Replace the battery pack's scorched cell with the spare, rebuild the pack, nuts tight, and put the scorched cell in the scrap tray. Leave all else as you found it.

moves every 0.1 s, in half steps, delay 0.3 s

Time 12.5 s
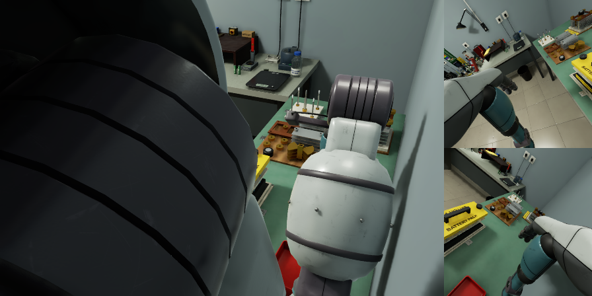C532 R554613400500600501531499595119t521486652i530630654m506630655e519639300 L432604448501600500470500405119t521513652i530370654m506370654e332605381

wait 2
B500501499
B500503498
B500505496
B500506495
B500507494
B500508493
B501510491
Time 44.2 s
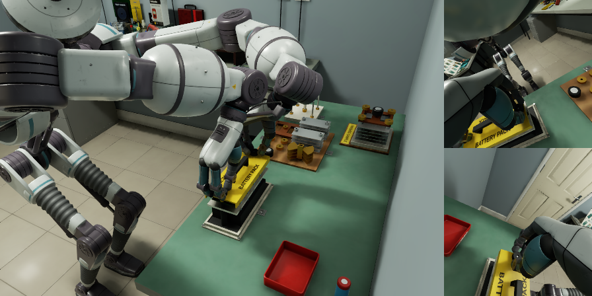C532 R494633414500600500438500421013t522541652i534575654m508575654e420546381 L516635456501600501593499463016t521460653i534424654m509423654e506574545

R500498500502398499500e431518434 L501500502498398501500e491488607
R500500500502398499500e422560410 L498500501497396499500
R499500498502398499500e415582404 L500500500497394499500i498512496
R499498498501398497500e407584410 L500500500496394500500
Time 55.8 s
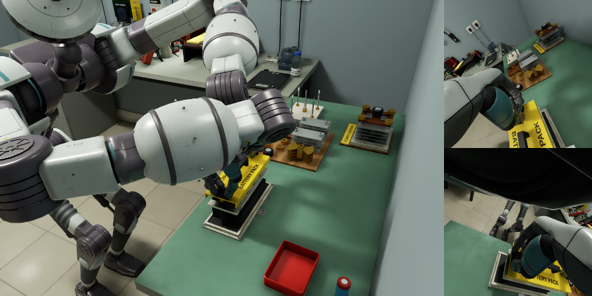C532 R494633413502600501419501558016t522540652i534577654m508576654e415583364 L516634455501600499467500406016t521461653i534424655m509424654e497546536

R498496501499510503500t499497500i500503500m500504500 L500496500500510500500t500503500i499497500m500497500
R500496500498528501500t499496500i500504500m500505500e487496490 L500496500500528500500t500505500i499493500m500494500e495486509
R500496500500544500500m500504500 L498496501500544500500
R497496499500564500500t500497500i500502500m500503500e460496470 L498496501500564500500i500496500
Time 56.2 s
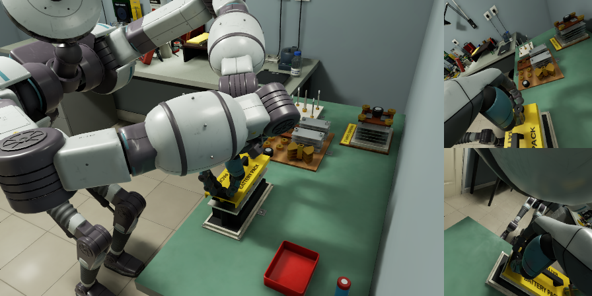C532 R494633413501600500409501542019t522539652i534579654m508578654e418582366 L516634455501600499485500401020t521462653i534422655m509422654e495544533

R497496499502580499500i500502500 L498496501500580500500i501499500e507498554
R499496498502594499500t500498501m501501500 L498496501500592500500
R497496499502600499500t500498501e414500444 L499498503500600500500t501501501
R499496498502604499500 L498496501499604498500e517530606
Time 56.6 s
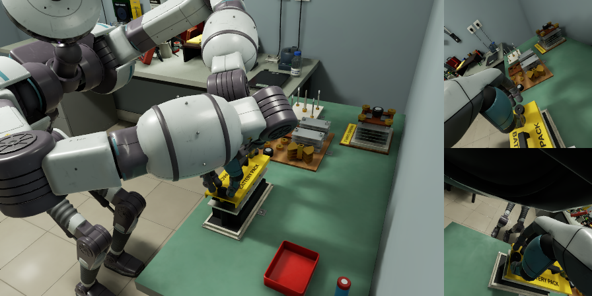C532 R494632413500600499425501566028t521535652i534582654m508583654e414581363 L516634455500600500457500410030t520467653i533416655m509417654e495542537

R497494499501604497500 L499496503497604499500t501501500e525564620
R497496499501606497500 L500500504498602501500e526584631
R498496501503604497500 L502500505498602501500
R498498501503596497500e413468473 L502500504497594499500
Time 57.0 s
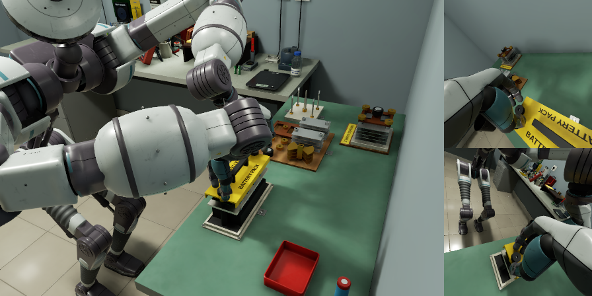C532 R494632413500600498484502599031t521532653i534584654m509584654e398580353 L515633455500600500409500458032t521468654i534416655m509416654e497544553

R498498501503586497500 L502498504497586499500
R498498501501578497500 L501498502498580501500e488530582
R498500501501574497500 L503502501499574503500
R501500502501572497500e471450504 L504500500497570503500e490526557
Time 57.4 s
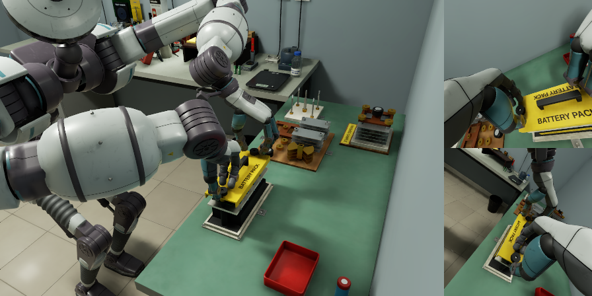C532 R494631413499600499552501585031t521532653i534584654m509584654e380575346 L515633456500600501403500526032t521468653i534416655m509416654e500557576

R500500500501570497500e479464503 L503502501497568503500
R499500503499568498500e495500498 L503500503496568502500
R498502501499568498500e508534494 L501504502498570501500
R502502499499570498500e522548495 L504502500499570503500
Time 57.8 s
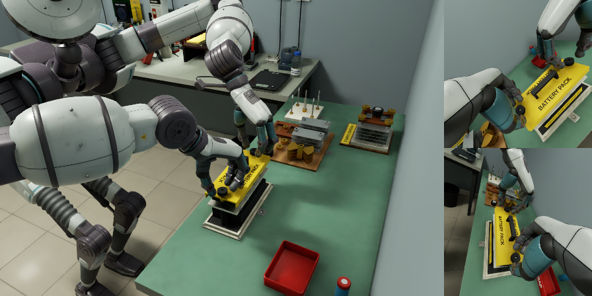C532 R493631413500600500588500547031t521532653i534584654m509584654e372566345 L515632456501600501430500572032t521468653i534416655m509416654e498562589

R502500499499570498500e536544502 L504502498499568503500
R501502502498570501500 L502502499499568503500
R501500502498572501500 L502500499499572503500
R501502502498578501500e565476528 L503504501501576502500
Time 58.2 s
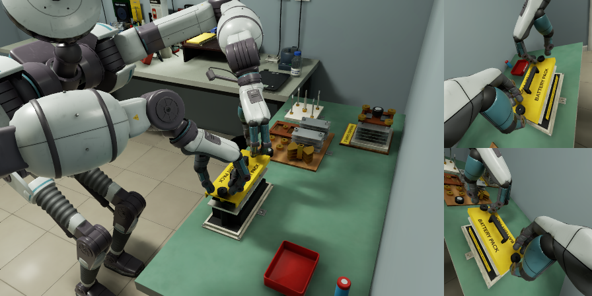C532 R493631413501600501600499501031t521532653i534584654m509584654e373570345 L515632456501600500472500596032t521468653i534416655m509416654e498567595

R501502502498582501500 L504504498501582502500
R501504502496590502500e591472547 L501504497502590504500e526544431
R503502501496598502500 L501504497502598504500e527534413
R503504503496604502500e600466562 L501504497503602501500
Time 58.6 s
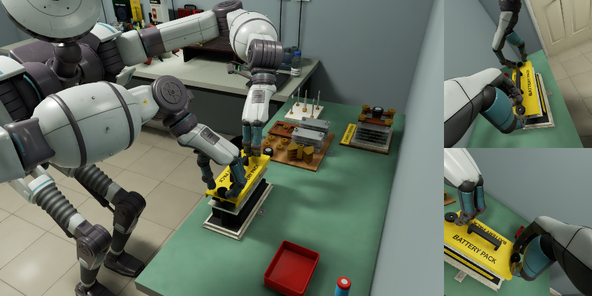C532 R493631414501600501588500452031t521532653i534584654m509584654e383571348 L516633456502600500521500598032t521468653i534416655m509416654e501576591

R502504504499604503500e595444576 L501504497503604501500m500499501
R501502502497604503500e584418585 L498502496503604501500e517506385
R500500500497604503500e572418586 L498504496504604500500e508492387
R500502500497600503500e561428582 L499504498504600500500e505486393
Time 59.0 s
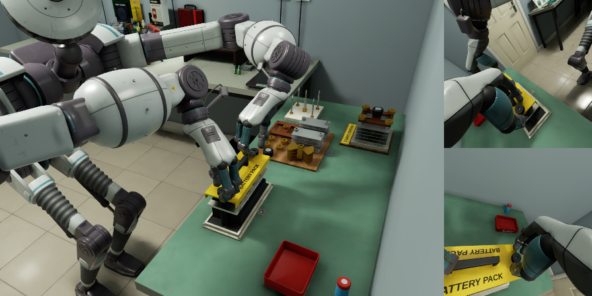C532 R494632414502600501540501408031t521532653i534584654m509584654e401566357 L516634456501600499577499564032t521468653i534416655m509416654e506584576

R502502499499592503500t500502500i500499500m500499500e550452567 L501502497504592500500t500499500i500502500m500502500e500484406
R502500499499576503500t500505500i500496500m500495500e536460556 L498502496504576500500t500496500i500506500m500505500e494472428
R500500500499560503500t500505500i500492500e525472541 L498502496504558498500t500492500m500506500e492452447
R500498500498540501500t500505500i500495500m500495500 L497498499504540498500t500496501i500506500m500506500e491450465
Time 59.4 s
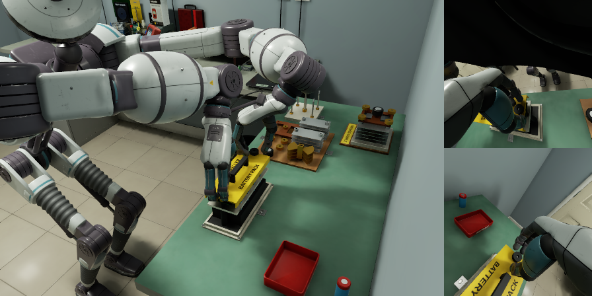C532 R494633414502600501469501405031t521532653i534584654m509584654e415551373 L516635456501600498600499497032t521468653i534416655m509415655e508583555

R500498500500524500500t500504500i500495500m500495500 L500496500504524498500t500497500i500505499m500506499e492464477
R500500500501510502500t500501500i500499500m500499500 L500500500t500496500i500504500m500504500
Rt500503499i500498499m500499499 Lt500496499i499502499m500501499
Rt501507498i499497499m499498498 L501502502500500500500t500493498i499504499m500503498
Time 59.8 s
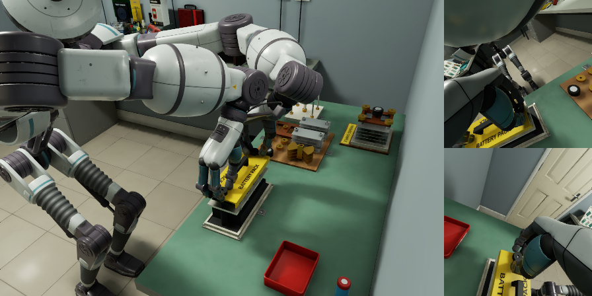C532 R494633414501600500431501427021t521537653i534578655m509579654e420546381 L516635456500600499589499455021t522463653i534422655m509421655e506576544

Rt501509498i499496499m499497499 Lt501490497i499505498m500505498
Rt501508498 Lt501494498i499504499m500503499
R500500500500496500500t501508498i499494499m500496499 L500500500499494498500
R500500500499488498500t501509498m500496499 L501500502499488498500
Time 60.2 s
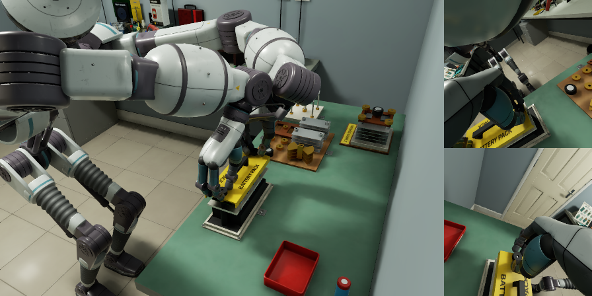C532 R494633414501600500428500430018t521539653i534577654m509578654e421546382 L516635456500600500587500451017t521461653i534424655m509423654e506574542

R498500501499474498500 L501500502500474500500
R498500501500458500500i499494498 L501500502500458500500e502500530
R500500500500438500500t500510497e474484485 L503500501500438500500t501493499m500504499
R500500500500422500500 L501500502498422501500t502492498i500504499m500504498
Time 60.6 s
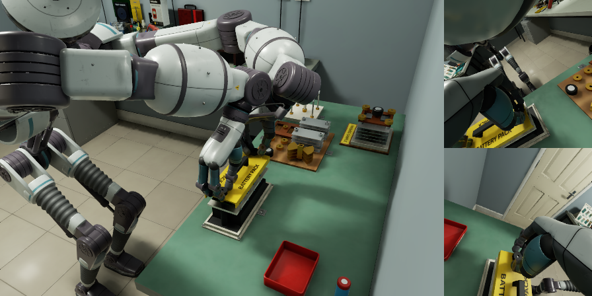C532 R494633414501600500431500428017t521539653i534577655m509577654e421546381 L516635456501600500589499454017t521461653i533424655m509424654e506574543

R498498501500408500500e450482466 L501498502498408501500t502492498m500505498e500498588
R498500501500400500500e438504445 L501500502498400501500
R497498499499398498500e425534422 L501498502498396501500
R499500498501398497500e419568407 L501500502496394500500i499505498
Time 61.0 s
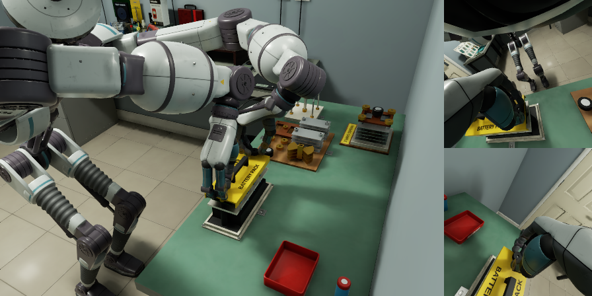C532 R494633414501600500465500406016t522540653i534576655m508576654e416543378 L516635456501600501600499492016t521461653i534424655m509424654e507575552

R499500498502398499500e410588402 L499500503496394500500
R498498496502398499500 L499500503496396500500
R500500496502406499500 L498500501496404502500e468454580
R500498496501414497500 L498498501496412500500
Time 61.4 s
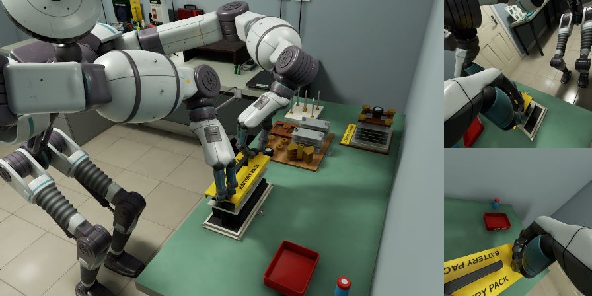C532 R494633414500600499535499406016t522540653i534576654m508576654e402549365 L516635456501600502581498559015t521460653i534425654m509424654e505572572

R500498496504422498500 L500498500497422499500e467430539
R500498496504432498500 L500500500497432499500
R502498495504442498500t498509498 L500500500497440499500e469422505
R501500497504446498500 L498500501497444499500
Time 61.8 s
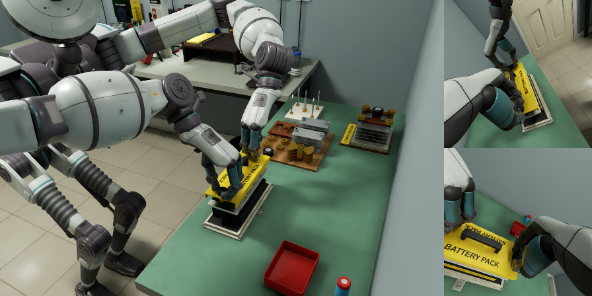C532 R493633414500600498585499448016t522540653i534576654m508576654e385560352 L516635456500600501526499597015t521460653i534425654m509424654e499563588

R501500497503446501500e467516486 L498498501499444498500e479446492
R503500497503444501500 L500500500500444500500e493484499
R503498497503444501500 L500500500500444500500e505514502
R503500497503444501500 L500500500499444498500e513530501
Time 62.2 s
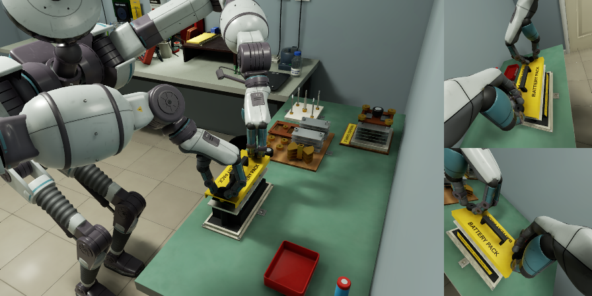C532 R493633414501600499600499490016t522540653i534576654m508576654e375566346 L516634456500600500482500598015t521460653i534425654m509424654e493548590

R503500497503440501500 L499500498499438498500t503492498e522546495
R503500497503436501500 L499500498499434498500e528554483
R503500497503434501500 L500500500500430500500e533564470
R504500498503428501500 L502500499500426500500e531548456
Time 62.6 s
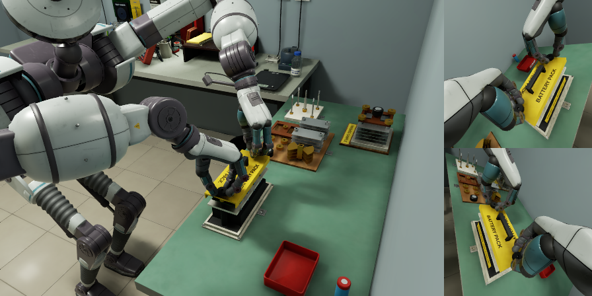C532 R493633413501600498596500530016t522540653i534576654m508576654e371569345 L515634456500600500446500584015t521460653i534425654m509424654e493548589

R504500498503424503500 L499500498500424500500
R504500498502418504500t497509497 L498500496502418499500
R504500498502408504500e578536522 L498500496502408499500e512474396
R504500500502400504500 L501500497503400501500e508470385
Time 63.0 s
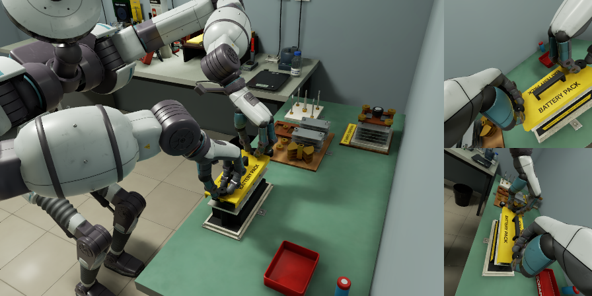C532 R493633413502600498572500570015t522540653i534576654m508576654e374575344 L515634456500600499413500549015t522461653i534425654m509425654e499559584

R504500500502396504500 L501500497503396501500e501468381
R503500501499396503500 L501500497503396501500e499478384
R503500503499396503500e600500556 L501500497503396501500e497490396
R503500503500398504500e594486559 L501500497503398501500e488476400
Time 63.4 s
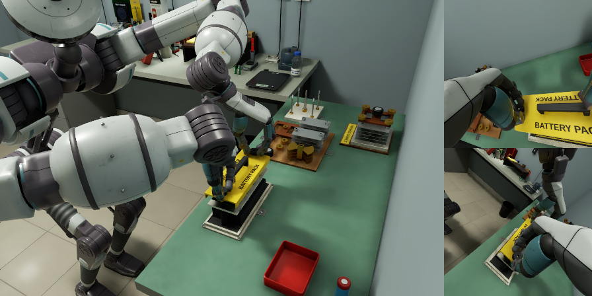C532 R493633413502600499517501599015t521541653i534576654m508577654e388583348 L515634456500600498401500489015t522461653i534425654m509425654e501556566

R503500503498404505500 L501500497503404501500e476456408
R502498504497414503500t499505499i500497499m500498499 L499498498503414501500t502494499i499502500m500502500e475458426
R502498504497430503500t500501500i500499500m500499500e551482541 L499500498503430501500t501499500i500501500m500501500e479468444
R502500504497448503500t500499500i500501500m500501500 L501500497501448502500t500501500i500499500m500499500e481472458
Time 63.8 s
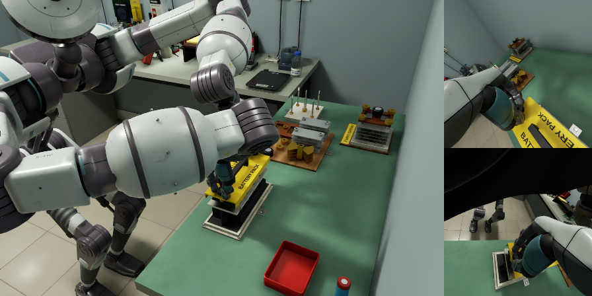C532 R494633413503600500447501585015t520541653i534576654m508577654e407583358 L516635456501600498433499426015t521461653i534426654m509425654e500553546

R501498502496468502500 L501500497501466502500
R500500500498484501500t500499500i500501500m500502500 L499500498501482502500t500501500i500498500m500499500
R500498500498500501500i500501500m500502500 L500498500501500502500t500501500
R500498500499516503500t500496500i500505500m500505500 L498496501499516503500t501504500i500495500m500496500
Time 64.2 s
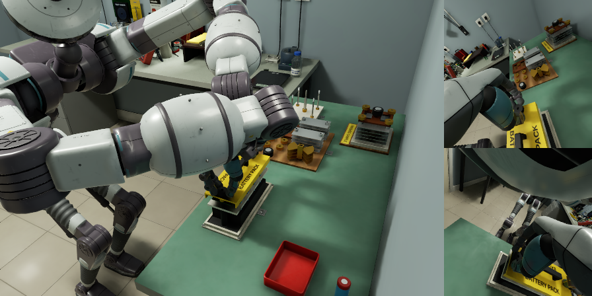C532 R494633413501600500412501548017t520539653i534577655m508577654e417580366 L516634456502600499477500403017t521462653i534425654m509424654e496545534

R498494501500532500500t500494500i500506500m500506500e484494488 L498496501499532503500t501505500i500493500m500492500e495484513
R498496501500550500500t501494500m500504500 L500496500500548500500
R497494499500568500500e454496466 L497496499500568500500t500502500m500496500e502492539
R499498498502586499500 L497496499500584500500
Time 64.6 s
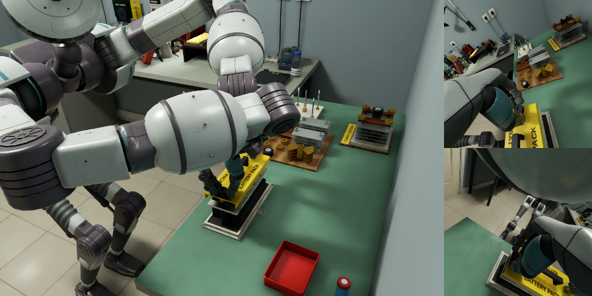C532 R494633413501600499411501546021t520538653i534579655m508580654e418580366 L516634456501600500480500402021t521464653i534422654m509422654e495544534

R499496498502596499500e419496446 L499498503500596500500m500501500
R497498499502602499500 L498496501499602498500i499500500e508504591
R497494499501604497500m501500500 L497496503499604498500e521544611
R497496499503606497500 L497498503498604501500e528576626
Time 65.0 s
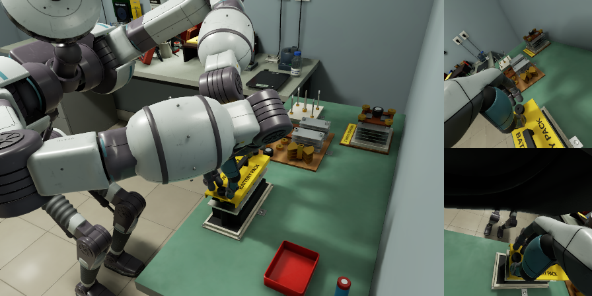C532 R494632413500600498440502580031t521532653i534584655m508584654e410580360 L516633455500600500440500420031t522467653i534416654m509415654e496542541

R498498501503606497500 L502500505498604501500e519578632
R500498500503602497500 L503498503497600499500
R498496501503592497500 L502498504497592499500
R496496502503584497500e435458487 L499500503498584501500e491536592
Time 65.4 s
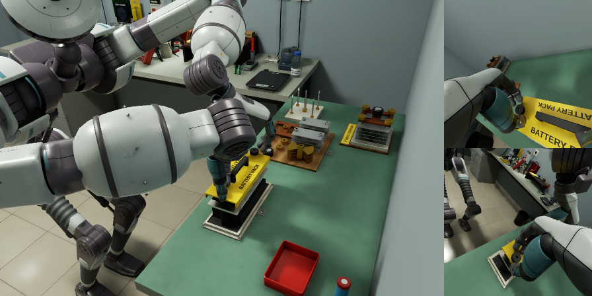C532 R494631413500600498507502600031t521532653i534584655m509584654e392577350 L515633455500600501402500480031t522468653i533416654m509416654e499549561

R498498501503576497500 L501500502498576501500
R501500502501572497500 L501500502497570503500e489528564
R501502502501568497500 L503502503497568503500
R501500502499568498500e487466506 L503502503499566503500e493524543
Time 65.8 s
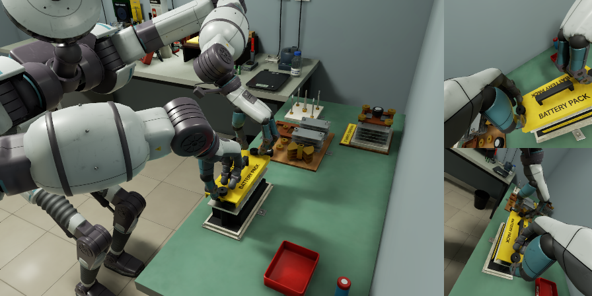C532 R493631413500600499567501574031t521532653i534584655m509584654e376570346 L515632456501600501410501544031t522468653i533416654m509416654e499559582

R498500501499568498500e497502499 L503502501498566501500
R500500500499568498500e510534493 L502500499498566501500
R500502500499568498500e520552491 L504502498499568503500
R502500499499568498500e536558497 L504502498499568503500
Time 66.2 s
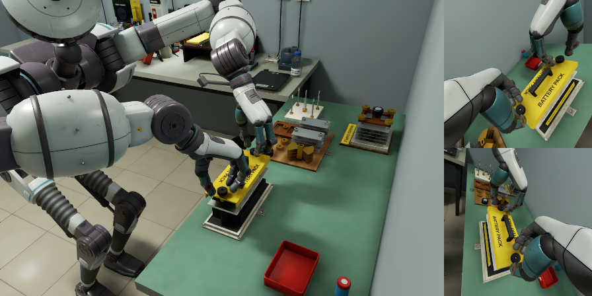C532 R493631413500600500594500534031t521532653i534584655m509584654e371561347 L515633456501600501441500581031t522468653i533416654m509416654e498564592

R503502501500570500500e547552503 L503502501500568504500
R501502502500572500500 L503502501499572503500
R501502502498578501500 L502504499501578502500
R501500502498584501500 L502504499501582502500e525548447
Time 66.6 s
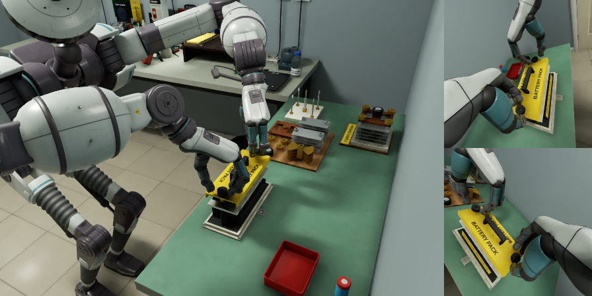C532 R493631413501600500599499488031t521532653i534584655m509584654e375570345 L515633456502600500485500599031t522468653i533416654m509416654e498569595

R502502504498592501500e591468547 L501502497502590504500
R501504502498598501500e598466557 L501502497502598504500
R503506501496602502500e600452567 L501504497503604503500e526526396
R503506501497604503500e592428579 L501506497503604501500e522514387
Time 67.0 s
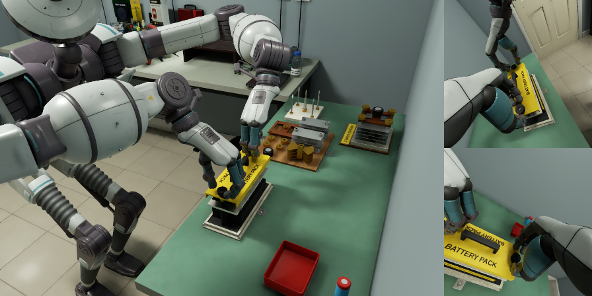C532 R493631414501600501579500439031t521532653i534584655m509584654e387572349 L516633456502600500537499593031t522468653i533416654m509416654e502579588

R503500501497606503500e582416586 L500502496503604501500e514498384
R501500502497604503500e572420586 L497504497504604500500e508488387
R501500502496598502500e560440576 L498502496504598500500
R500502500498592501500t500502500i500498500m500498500e548458564 L498502496504590500500t500499500m500501500e499486410
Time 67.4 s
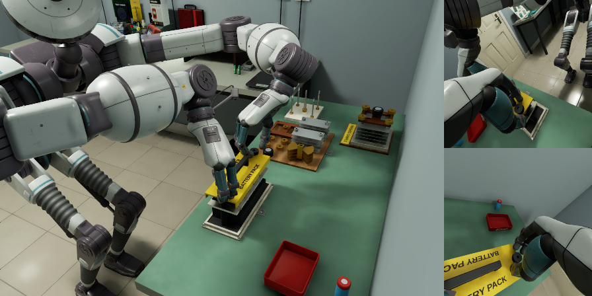C532 R494632414502600501521501402031t521532653i534584655m509584654e405562361 L516634456501600499588499547031t522468653i533416654m509416654e507584570

R500502500499576503500t500505500i500495500m500495500e534462552 L498502496504574500500t500496500i500504500m500505500e495470430
R502500499501558502500i500495500e525470541 L497502497504558498500t500492500i500507500e493452446
R502496499501538502500t500504500i500494500m500495500 L499498498504538498500t500496500m500505500e491452465
R498500501501522502500t500504500i500494500m500495500e508492514 L498498501502522499500t500497500m500505500e493466479
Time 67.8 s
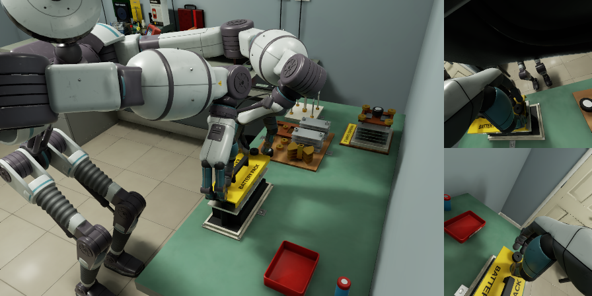C532 R494633414502600500454501411031t521532653i534584655m509583654e417550376 L516635456501600499598499481031t522468653i533416654m509416654e508583551

R500500500498510501500 L500498500502510499500t500501500i500499500m500501500
Rt500500499i499499500m500499500 Lt500497499i500501500
R501500502500500500500t501504499i499498499m499498499 Lt500492498i500503499m500502498
Rt501508498i499496498m499496498 Lt500493498i500503499
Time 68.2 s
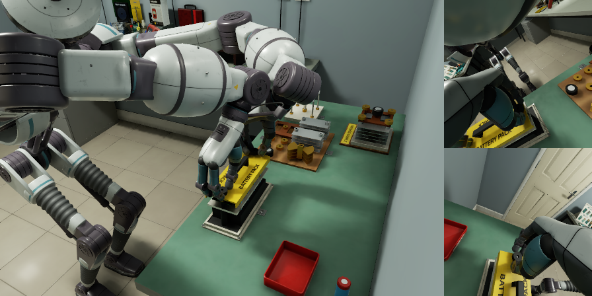C532 R494633414501600500429501430020t521537653i534577655m509578655e421546381 L516635456501600500588499452020t522463653i533422654m509422655e506575543

R500500500t501510498i499494498m499495498 Lt500496499i500501499m500502499
R500500500500494500500m500495498 L500500500500494500500t500495499i500501500
R500500500500486500500m500494498 L501498502500486500500
R501500502500472500500 L501498502500472500500i499502500m500503499
